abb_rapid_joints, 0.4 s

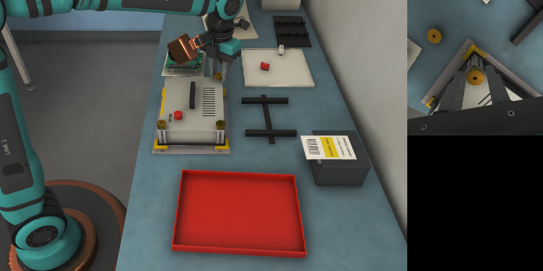R joints -40 3 105 0 72 162, 531 390 75, 0 0 -100, 84 -54 0, 32. Camera 582 -466 671, -8 70 -70, 99 11 0
MoveAbsJ [-39.7,2.7,105.4,-0.1,71.9,162.4], vmax, fine, tool0;
g_MoveTo 32.4;

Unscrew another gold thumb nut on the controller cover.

MoveAbsJ [-39.7,2.6,105.5,-0.2,71.9,133.1], vmax, fine, tool0;
g_MoveTo 0.4;
